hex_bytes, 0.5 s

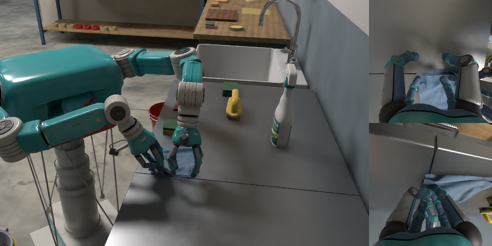R -65 623 825, 51 86 0, 57 -34 75, 0, tips 0 -3 120, 9 0 128, 0 6 124, -4 0 126. L 11 605 781, -6 94 -34, -78 -26 -57, 63, tips 0 38 123, 38 0 123, 0 -38 123, -38 0 123. Camera 653, 1 50 87, 100 -2 0

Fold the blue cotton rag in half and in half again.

7EF8117F77917827FFFFF80080080080080080080080080080080080077D72B8EE8138137AF805800800800800800800800800800800800800
